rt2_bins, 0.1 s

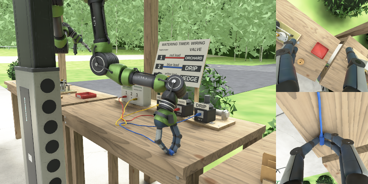R 135 -590 19, 3 -19 -98, 95 -29 9, 11, tips 0 -15 146, 12 14 147, -12 13 148. L 511 657 386, 46 9 -88, 43 -90 12, 126, tips 0 75 145, 12 -74 147, -12 -74 147. Base. Camera -496 -1077 373, 68 71 -17, 72 -69 -1

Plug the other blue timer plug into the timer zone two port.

0 128 128 128 128 128 128 255 128 133 127 128 128 127 128 123 127 128 128 128 128 128 128 0 128 128 128 128 128 128 128 128 128 128 128 128
